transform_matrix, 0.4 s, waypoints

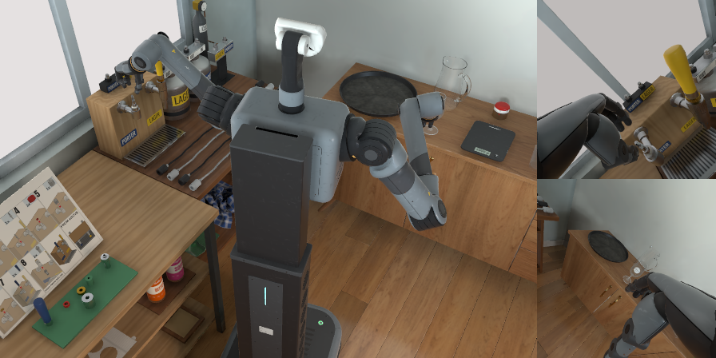R 512 -324 212, 0 0 -100, 100 0 0, 96, tips 17 -13 122, 29 106 123, 6 107 125, -18 107 121. L 304 650 331, 4 15 -99, -35 -92 -15, 35, tips 16 -21 123, 26 -73 125, 6 -73 125, -13 -40 66. Base. Camera -1064 -322 1395, 69 24 -68, 32 -95 -1
right matrix: 0.000 1.000 0.000 0.512 1.000 0.000 0.000 -0.324 0.000 0.000 -1.000 0.212; gripper: 0.096; thumb: 0.017 -0.013 0.122; index: 0.029 0.106 0.123; middle: 0.006 0.107 0.125; ring: -0.018 0.107 0.121
left matrix: 0.935 -0.353 0.035 0.304 -0.354 -0.924 0.147 0.650 -0.019 -0.150 -0.988 0.331; gripper: 0.035; thumb: 0.016 -0.021 0.123; index: 0.026 -0.073 0.125; middle: 0.006 -0.073 0.125; ring: -0.013 -0.040 0.066
base: 0.000 0.000 0.000

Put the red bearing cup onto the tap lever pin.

right matrix: 0.000 1.000 0.000 0.512 1.000 0.000 0.000 -0.325 0.000 0.000 -1.000 0.211
left matrix: 0.935 -0.352 0.039 0.304 -0.354 -0.924 0.143 0.650 -0.014 -0.148 -0.989 0.331; gripper: 0.042; thumb: 0.017 -0.012 0.125; index: 0.027 -0.082 0.127; middle: 0.006 -0.063 0.120; ring: -0.013 -0.040 0.065
